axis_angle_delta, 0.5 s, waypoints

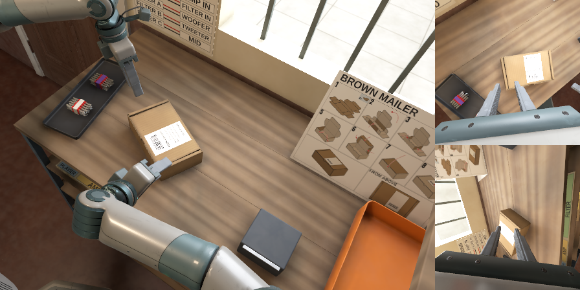R 531 101 141, 71 35 -61, -66 6 -75, 36. L 604 352 165, 11 -17 -98, -13 -98 16, 40. Base. Camera 334 -271 888, 40 39 -83, 79 -60 10

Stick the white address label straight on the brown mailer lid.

right position: 0.1 -0.1 0.0
left position: 0.2 0.7 0.2; rotation: 0.12 -0.99 -0.03 0.4
base: 0.0 0.0 0.0
